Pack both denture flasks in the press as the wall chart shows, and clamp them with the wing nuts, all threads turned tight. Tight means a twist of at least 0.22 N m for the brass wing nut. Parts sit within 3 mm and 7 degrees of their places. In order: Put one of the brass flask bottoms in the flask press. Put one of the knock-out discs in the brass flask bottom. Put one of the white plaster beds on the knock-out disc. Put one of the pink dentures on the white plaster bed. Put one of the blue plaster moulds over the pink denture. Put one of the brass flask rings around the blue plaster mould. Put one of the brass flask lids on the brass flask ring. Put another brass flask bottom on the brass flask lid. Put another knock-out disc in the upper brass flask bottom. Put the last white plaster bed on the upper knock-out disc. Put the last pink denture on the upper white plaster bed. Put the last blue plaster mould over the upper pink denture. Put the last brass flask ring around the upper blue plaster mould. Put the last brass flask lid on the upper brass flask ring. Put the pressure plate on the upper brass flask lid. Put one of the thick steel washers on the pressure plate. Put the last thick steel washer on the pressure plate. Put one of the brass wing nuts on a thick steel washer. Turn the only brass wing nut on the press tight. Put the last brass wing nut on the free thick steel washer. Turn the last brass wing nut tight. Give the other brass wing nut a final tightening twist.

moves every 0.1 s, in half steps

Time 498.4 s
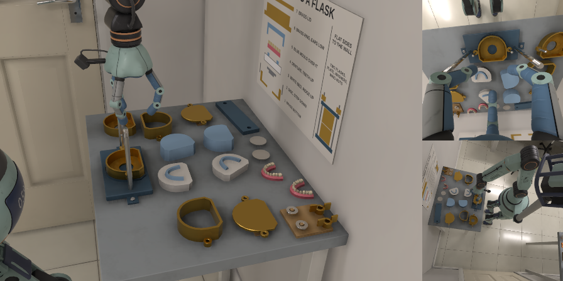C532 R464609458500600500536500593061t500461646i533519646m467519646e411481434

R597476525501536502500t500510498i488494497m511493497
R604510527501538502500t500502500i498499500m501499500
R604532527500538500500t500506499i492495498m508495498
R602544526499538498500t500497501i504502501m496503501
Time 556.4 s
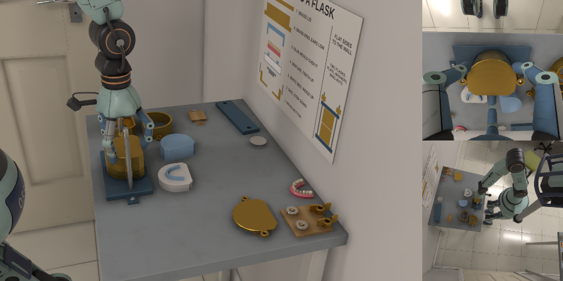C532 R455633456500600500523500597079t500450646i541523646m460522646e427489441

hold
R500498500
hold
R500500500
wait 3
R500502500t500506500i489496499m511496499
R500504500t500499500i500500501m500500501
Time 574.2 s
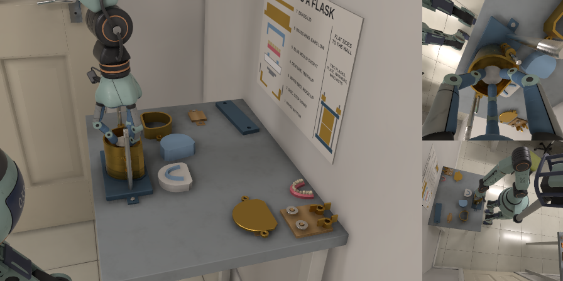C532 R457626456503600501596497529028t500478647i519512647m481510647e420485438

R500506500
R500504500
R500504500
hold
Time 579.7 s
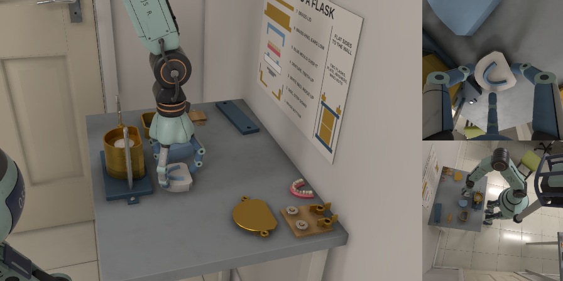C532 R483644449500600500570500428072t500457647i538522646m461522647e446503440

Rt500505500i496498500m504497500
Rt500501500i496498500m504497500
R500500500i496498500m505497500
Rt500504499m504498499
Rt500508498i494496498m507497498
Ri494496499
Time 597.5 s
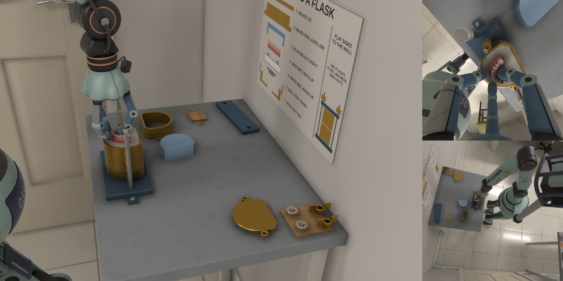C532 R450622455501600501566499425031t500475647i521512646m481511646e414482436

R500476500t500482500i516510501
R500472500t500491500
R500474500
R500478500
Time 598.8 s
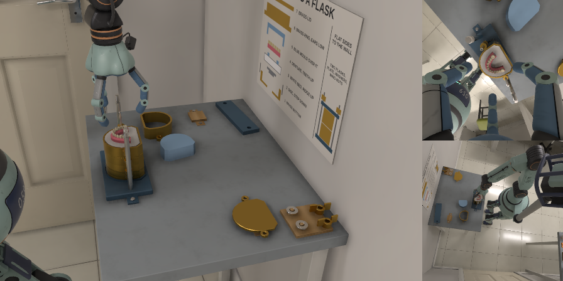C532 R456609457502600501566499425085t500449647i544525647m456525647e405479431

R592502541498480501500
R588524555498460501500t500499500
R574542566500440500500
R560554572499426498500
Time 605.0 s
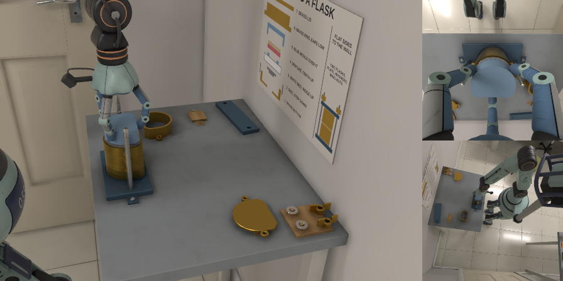C532 R455619456500600500524500597067t500459646i537521647m464521646e414482435

R500510500
R500510500
R500508500
R500504500
R500500500
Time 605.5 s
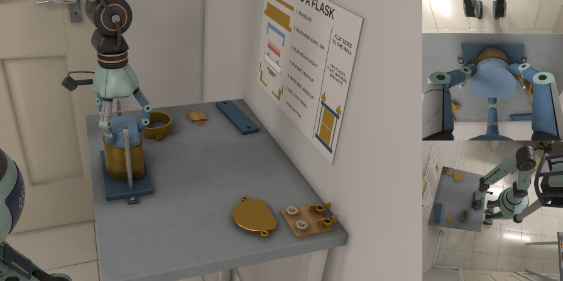C532 R455621456500600500524500597067t500459646i536521647m464521646e416483436

hold
R500500500
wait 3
R500502500t500507499i491494498m509495498
Rt500501500i499500500m501500500
Rt500498500i502501500m498501500
R500500500t500496500i503502500m497502500
R500496500t500489500i509505500m491505500
R500488500t500483500i515508500m485508500
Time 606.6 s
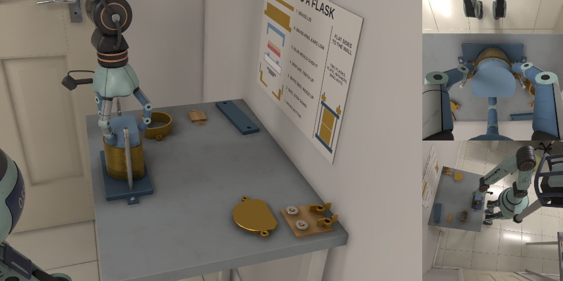C532 R455620456500600500524500597083t500451647i543525647m457525647e415483436

R500470500t500487500i511506500m489506500
R501452504500498500500
R506432521500488500500
R511426542500476500500
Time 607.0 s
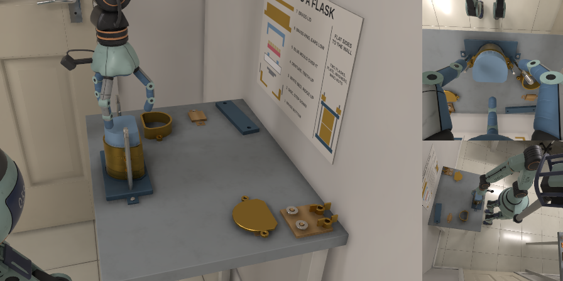C532 R456608459500600500518500598102t500441647i551530647m449529647e407480432

R520454573500458500500
R528494598500442500500
R531528609498436501500
R532544607500438500500
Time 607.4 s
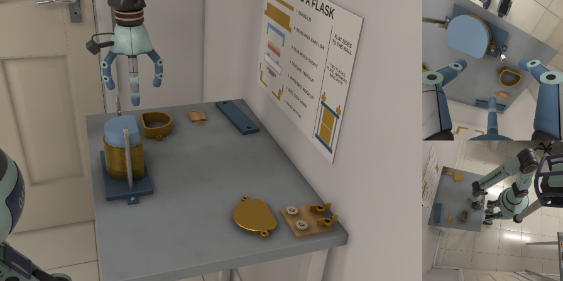C532 R461608479500600499476501597102t500441647i551530647m449529647e412482439

R530556604502440499500
R528562598502442499500
R524572591502446499500
R522582582502452499500
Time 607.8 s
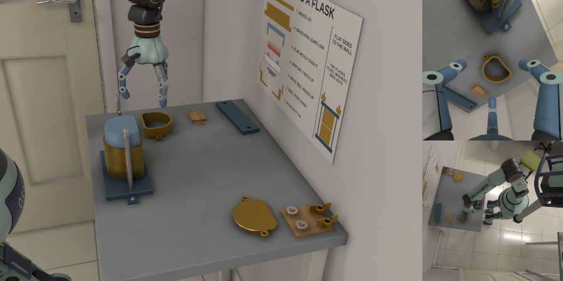C532 R467622500500600499438501579102t500441647i551530647m449529647e426493456

R517580556502466499500
R511574532503480500500
R506556513503492500500
R502536506502498499500
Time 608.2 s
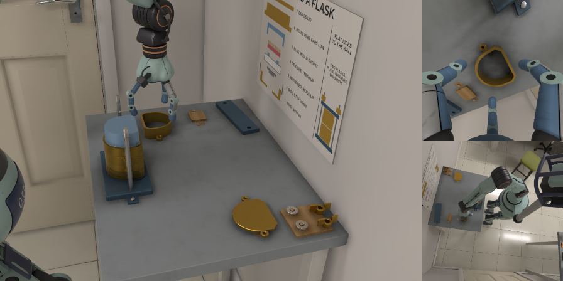C532 R469636507500600499428500570102t500441647i551530647m449529647e434504467

R500516500
hold
hold
hold
hold
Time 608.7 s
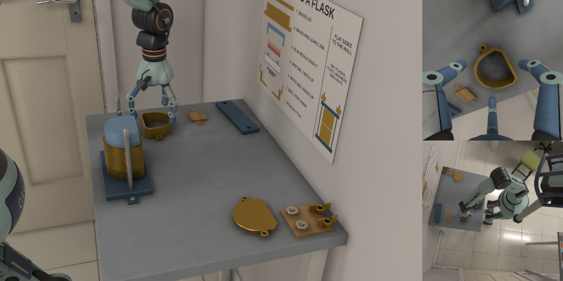C532 R469637507500600500428500570102t500441647i551530647m449529647e434505467

R501512502t500506500i496498500m505498500
R500524503
R498532501i496498500m505498500
R500532500501498502500i496497500m504497500
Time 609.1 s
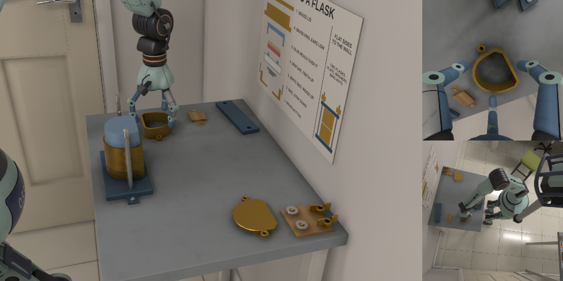C532 R469642507500600500429500570093t500446647i548528647m453527646e436508469

R502524499i496497500m504497500
R500512500500500500500t500496500i496497500m504497500
Ri496498500m504498500
Ri496498500m505498500
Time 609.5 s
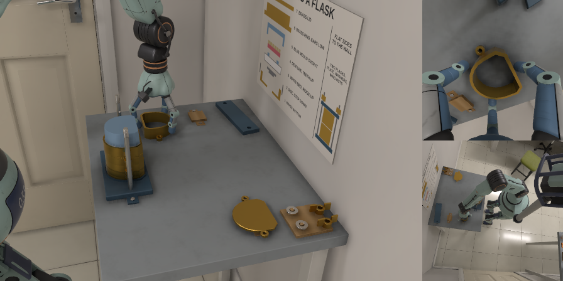C532 R469645507500600500428500569088t500444647i543525647m457524647e437510470

Ri496498500m501500500
Rt500503500i497499500m503499500
Rt500510500i490495499m510494499
Rt500516499i482490497m519489497
Rt500518498i476487494m524487494
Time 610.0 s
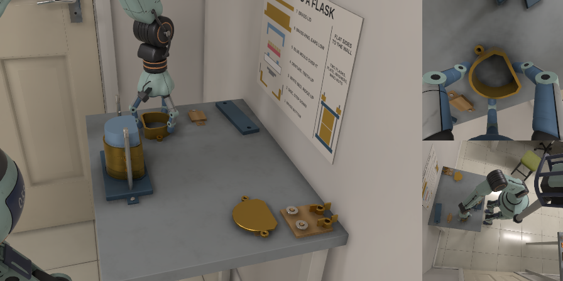C532 R469645507500600500428500569080t500450647i541523647m459522647e437510470

Rm524488494
hold
Rm523489494
R500496500
R500476497500502500500
R500450497500506500500
R501422489500520500500
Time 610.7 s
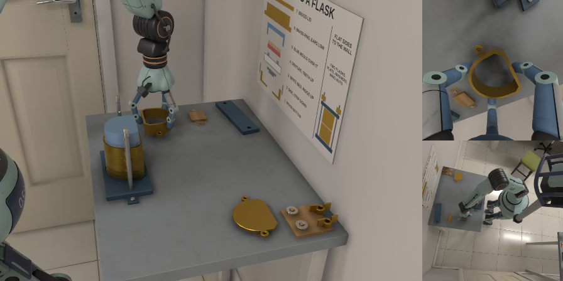C532 R469640507500600500430500571078t500451647i541522647m459521646e435507468

R502404480500538500500
R505410468500562500500
R505430458500580500500
R505450455500590503500
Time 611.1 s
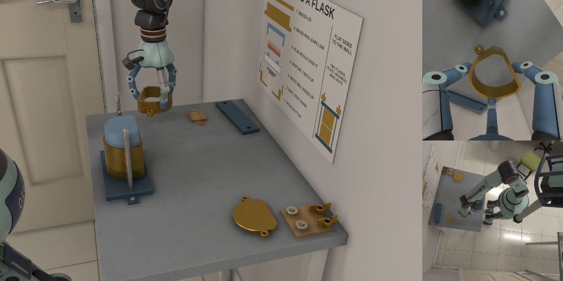C532 R470622500501600500467500594078t500451647i541522647m459521646e428495458

R505466455500590503500
R508476455500590500500
R507480454500590500500
R507482454498588501500i476489494m524490494
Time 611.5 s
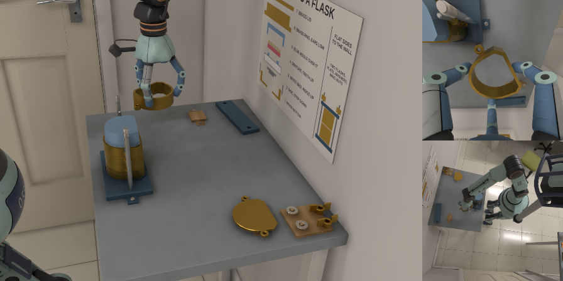C532 R471616490500600501533499594078t500451647i541522647m459521646e425491450

R507482454498590501500
R505482455500590500500
R505482455500590500500
R505482455500590500500
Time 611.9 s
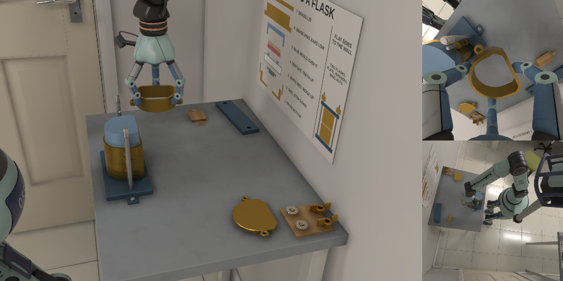C532 R472612480500600500586500552078t500451647i541522647m459522646e423488445

R505482455498588501500
R504482453498590501500
R504482453500590500500
R497482451500588500500
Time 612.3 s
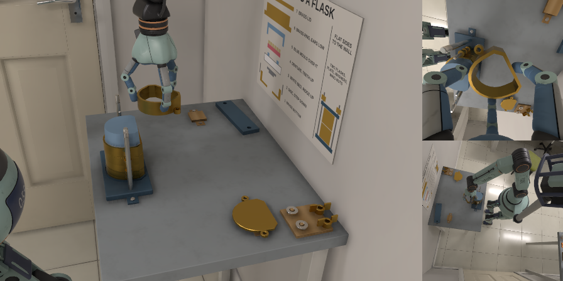C532 R473609470500600500599500487078t500451647i541522647m459522646e420485440

R486482450500588500500
R459484448500578500500
R433488449499564498500
R422498457499538498500
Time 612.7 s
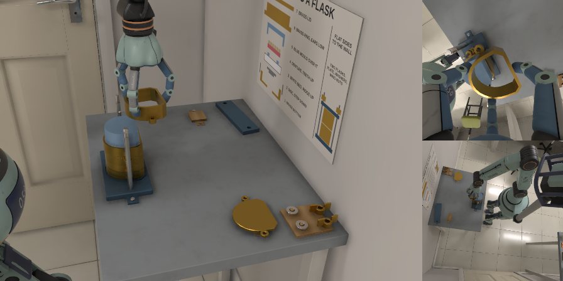C532 R465606459500600500575500434078t500451647i541522647m459522646e410481433

R426508472
R454518488
R482520497
R497512500
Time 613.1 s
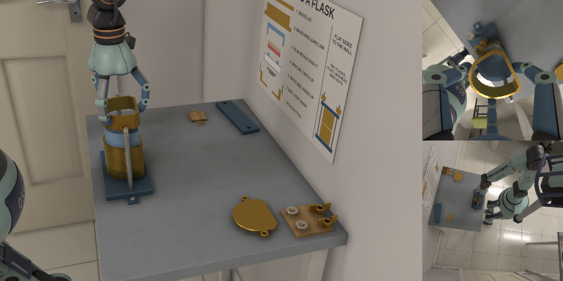C532 R455609455501600500571499430078t500451647i541522647m459522646e405479431

Ri476490494m524491494
hold
hold
hold
hold
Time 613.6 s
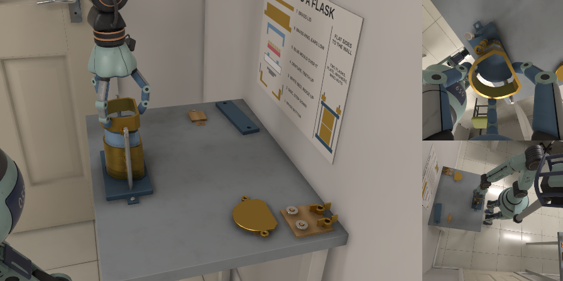C532 R454610455500600500571500430078t500451647i541522647m460522646e405479431

R501504502501502502500
R503508500
R503510500
R500508500
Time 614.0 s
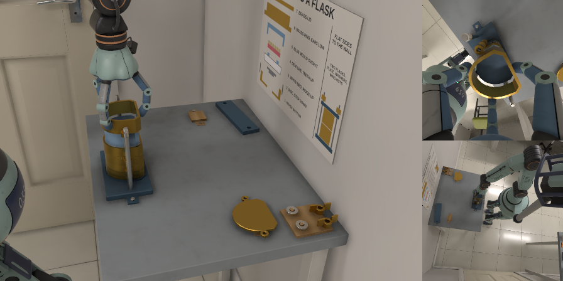C532 R455612455500600500571500429078t500451647i541522647m460522646e407480432

R498508501
R500510500
R500510500i475491494
R500510500
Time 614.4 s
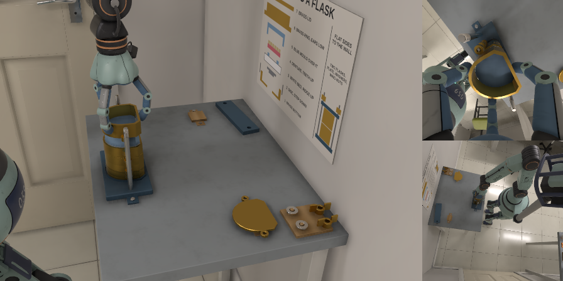C532 R455614455500600500571500429078t500451647i541523647m460522646e410480433

R500508500
R500508500
R500510500
R500510500
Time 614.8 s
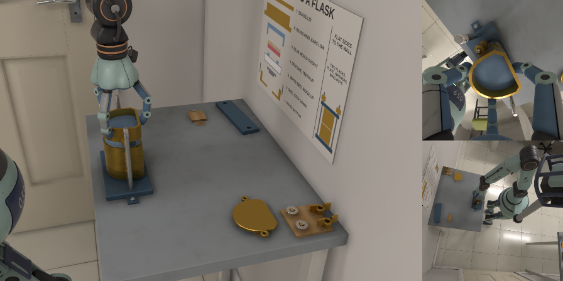C532 R455617455500600500571500429078t500451647i541523647m459522646e412481434

R500508500
R500508500
R500508500
R500508500
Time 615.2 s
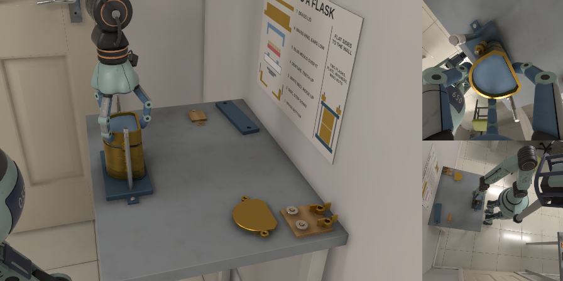C532 R455619455500600500571500429078t500451647i541523647m459522646e414482435

R500508500
R500508500
R500506500
hold
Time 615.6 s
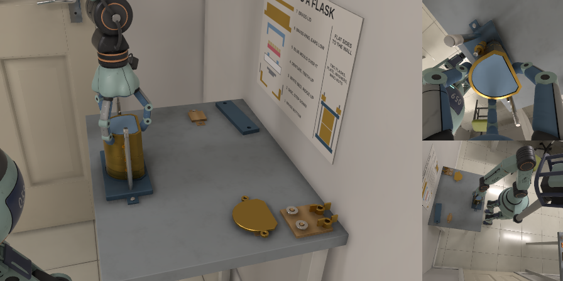C532 R455620455500600500571500429078t500451647i541523647m460522646e415483436

hold
R500498500
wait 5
R500502500t500507499i487495498m513495498
Rt500499500i500500501m500500501
Rt500498500i502501500m498501500
R500496500t500496500i503502500m497502500
R500478500t500490500i509505500m491506500
